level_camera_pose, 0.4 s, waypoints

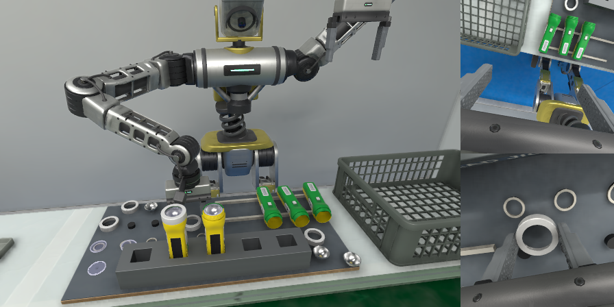R -114 471 558, 0 100 -1, -98 0 -19, 52. L 297 68 671, 0 100 0, -99 0 -12, 110. Base. Camera 520, -1 44 90, 100 2 0
R471618389500600499402500481052 L574517418500600500401500488110 B500500500

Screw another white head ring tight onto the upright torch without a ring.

R474604385501600496438497421049
